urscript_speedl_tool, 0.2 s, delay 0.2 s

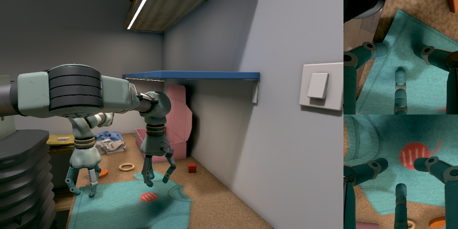R -50 325 651, 0 100 0, -100 0 0, 42, tips 0 -29 147, 25 15 147, -25 15 147. L -276 369 656, 0 100 0, 29 0 96, 42, tips 0 29 146, 25 -15 147, -25 -15 147. Base. Camera 385, 0 17 99, 100 -1 0

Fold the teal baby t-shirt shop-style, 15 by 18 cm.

speedl(in_tool([-0.108, -0.083, 0.022, 0.01, 0.01, -0.35]), a=5) # right
rq_move(180) # right
set_thumb([0.000, 0.000, 0.000]) # right
set_index([0.000, 0.000, 0.000]) # right
set_middle([0.000, 0.000, 0.000]) # right
speedl(in_tool([0.000, 0.000, 0.000, 0.00, 0.00, 0.00]), a=5) # left
rq_move(177) # left
set_thumb([0.000, 0.000, 0.000]) # left
set_index([0.000, 0.000, 0.000]) # left
set_middle([0.000, 0.000, 0.000]) # left
set_base([0.000, 0.000, 0.00])
